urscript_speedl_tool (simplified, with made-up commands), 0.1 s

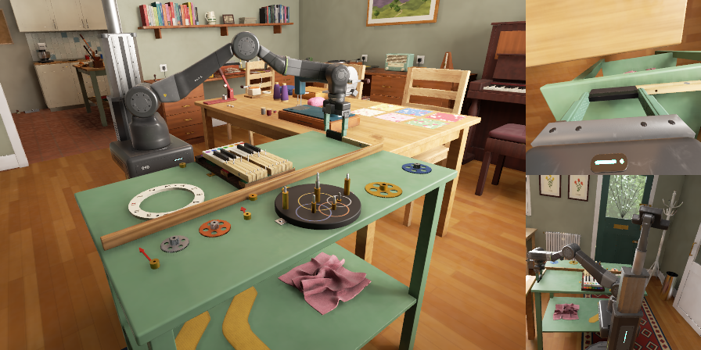R 281 375 1304, 0 100 0, 54 0 -84, 89. Base. Camera 410, -2 39 92, 100 4 0

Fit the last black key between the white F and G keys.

speedl(in_tool([0.000, 0.000, -0.045, 0.00, 0.00, 0.00]), a=5)
rq_move(72)
set_base([0.000, 0.000, 0.00])
